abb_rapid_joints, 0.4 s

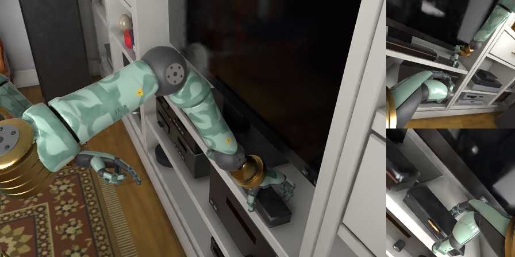R joints 112 25 -24 86 -4 17 22, 429 -454 25, 6 -6 -100, 71 -70 9, 69, tips 13 -1 105, 18 80 105, 3 81 105. L joints 83 4 48 85 65 -24 -83, 293 -154 65, -64 -67 -37, -74 66 10, 0, tips 28 -65 80, 24 -93 101, 4 -34 54. Torso joints 485. Camera -179 -530 603, 77 32 -55, 39 -92 0
T_ROB_R: MoveAbsJ [111.7,25.1,-23.5,86.0,-4.0,17.1,22.4], vmax, fine, tool0;
T_ROB_R: g_MoveTo 69.5;
T_ROB_R: Set_thumb [12.9,-1.5,104.5];
T_ROB_R: Set_index [17.6,79.7,105.3];
T_ROB_R: Set_middle [3.5,81.5,105.2];
T_ROB_L: MoveAbsJ [83.5,3.9,47.6,84.9,65.1,-23.6,-83.2], vmax, fine, tool0;
T_ROB_L: g_MoveTo 0.0;
T_ROB_L: Set_thumb [27.7,-65.3,79.8];
T_ROB_L: Set_index [23.9,-92.9,101.5];
T_ROB_L: Set_middle [4.3,-33.8,53.9];
Set_torso [484.5];

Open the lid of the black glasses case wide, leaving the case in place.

T_ROB_R: MoveAbsJ [110.2,28.2,-20.6,78.8,-5.9,7.0,22.1], vmax, fine, tool0;
T_ROB_R: g_MoveTo 55.4;
T_ROB_R: Set_thumb [12.7,6.0,104.5];
T_ROB_R: Set_index [17.5,71.9,105.4];
T_ROB_R: Set_middle [3.5,73.6,105.2];
T_ROB_L: Set_thumb [27.6,-65.2,79.7];
T_ROB_L: Set_index [23.9,-92.7,101.5];
T_ROB_L: Set_middle [4.5,-33.9,54.4];
